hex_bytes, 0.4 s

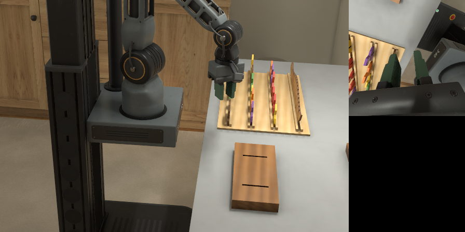R 168 726 1566, 0 100 0, -91 0 -41, 26. Base. Camera 888, 1 46 89, 100 -2 0

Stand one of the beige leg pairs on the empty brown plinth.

58E6119257F880EBB3B80800800800
